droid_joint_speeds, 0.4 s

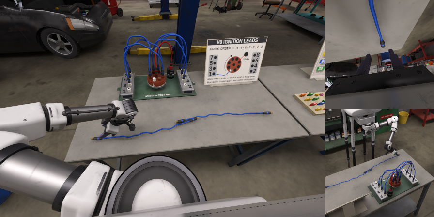R joints -76 112 116 135 -63 -94 29, 560 258 70, 1 71 -71, -100 0 -2, 50. Torso joints 687. Base. Head -6 52. Camera 245 -8 611, 61 -6 -79, -11 -99 0

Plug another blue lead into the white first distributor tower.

[0.02, -0.01, 0.09, 0.01, 0.09, -0.04, -0.02, 0.54, 0.000, 0.000, 0.000, 0.000, 0.00, 0.00]
